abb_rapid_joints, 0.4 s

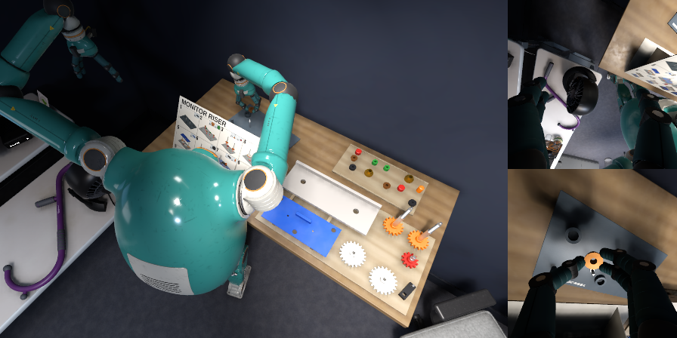R joints 108 27 -93 61 -81 87 -36, 565 -61 926, 0 -19 -98, 0 -98 19, 19, tips 0 -18 145, 12 18 146, -12 17 146. L joints 149 104 -102 104 -61 115 -58, 332 410 1216, -1 -1 -100, 0 -100 1, 126, tips 0 75 145, 12 -74 147, -12 -74 147. Torso joints 465. Base. Camera -321 -329 1876, 51 16 -84, 24 -97 -3
T_ROB_R: MoveAbsJ [108.1,27.4,-93.0,60.9,-80.8,86.5,-35.8], vmax, fine, tool0;
T_ROB_R: g_MoveTo 18.9;
T_ROB_R: Set_thumb [0.0,-18.4,145.0];
T_ROB_R: Set_index [11.5,18.5,146.3];
T_ROB_R: Set_middle [-11.5,16.8,146.0];
T_ROB_L: MoveAbsJ [148.5,104.4,-101.7,103.7,-60.9,115.2,-58.1], vmax, fine, tool0;
T_ROB_L: g_MoveTo 126.1;
T_ROB_L: Set_thumb [0.0,75.1,145.4];
T_ROB_L: Set_index [11.5,-74.0,146.6];
T_ROB_L: Set_middle [-11.5,-74.0,146.6];
Set_torso [464.7];
Set_base [0.0,0.0,0.0];

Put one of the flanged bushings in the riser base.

T_ROB_R: MoveAbsJ [107.7,20.2,-93.1,51.2,-81.6,86.8,-41.3], vmax, fine, tool0;
T_ROB_R: g_MoveTo 4.4;
T_ROB_R: Set_thumb [0.0,-11.5,142.5];
T_ROB_R: Set_index [11.5,12.5,144.7];
T_ROB_R: Set_middle [-11.5,12.6,144.4];
T_ROB_L: MoveAbsJ [148.5,104.4,-101.7,103.7,-60.9,115.1,-58.0], vmax, fine, tool0;
Set_base [-0.2,-0.2,0.0];
